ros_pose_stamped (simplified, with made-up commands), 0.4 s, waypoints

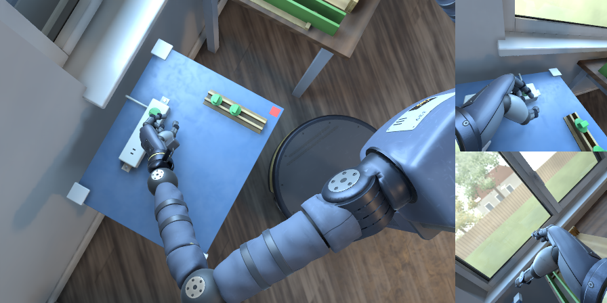R 526 -138 328, 45 89 -10, 89 -44 13, 96, tips 15 -12 123, 21 106 124, 4 106 125, -13 107 122, -28 104 102. L 481 411 70, 22 -67 -71, -93 -37 6, 11, tips 15 -29 123, 16 -65 124, 7 -44 72, -9 -41 64, -21 -39 57. Base. Camera 228 411 1210, 8 -7 -99, -60 -80 1
right_pose: {position: {x: 0.5260, y: -0.1384, z: 0.3284}, orientation: {x: -0.607, y: -0.428, z: -0.592, w: 0.313}}
right_gripper: {position: 0.0960}
right_thumb: {thumb_x: 0.0149, thumb_y: -0.0120, thumb_z: 0.1231}
right_index: {index_x: 0.0211, index_y: 0.1056, index_z: 0.1242}
right_middle: {middle_x: 0.0039, middle_y: 0.1063, middle_z: 0.1253}
right_ring: {ring_x: -0.0125, ring_y: 0.1067, ring_z: 0.1216}
right_little: {little_x: -0.0282, little_y: 0.1044, little_z: 0.1022}
left_pose: {position: {x: 0.4811, y: 0.4111, z: 0.0697}, orientation: {x: 0.772, y: -0.510, z: 0.296, w: 0.236}}
left_gripper: {position: 0.0107}
left_thumb: {thumb_x: 0.0155, thumb_y: -0.0287, thumb_z: 0.1228}
left_index: {index_x: 0.0160, index_y: -0.0647, index_z: 0.1237}
left_middle: {middle_x: 0.0066, middle_y: -0.0440, middle_z: 0.0719}
left_ring: {ring_x: -0.0095, ring_y: -0.0405, ring_z: 0.0641}
left_little: {little_x: -0.0212, little_y: -0.0389, little_z: 0.0574}
base: {forward: 0.0000, left: 0.0000, turn_left: 0.000}

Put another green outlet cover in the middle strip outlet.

right_pose: {position: {x: 0.5259, y: -0.1381, z: 0.3279}, orientation: {x: -0.607, y: -0.428, z: -0.591, w: 0.313}}
left_pose: {position: {x: 0.4586, y: 0.3667, z: 0.0674}, orientation: {x: 0.860, y: -0.341, z: 0.344, w: 0.162}}
left_gripper: {position: 0.0217}
left_thumb: {thumb_x: 0.0145, thumb_y: -0.0211, thumb_z: 0.1244}
left_index: {index_x: 0.0149, index_y: -0.0723, index_z: 0.1254}
left_middle: {middle_x: 0.0066, middle_y: -0.0435, middle_z: 0.0740}
left_ring: {ring_x: -0.0105, ring_y: -0.0406, ring_z: 0.0658}
left_little: {little_x: -0.0210, little_y: -0.0388, little_z: 0.0600}
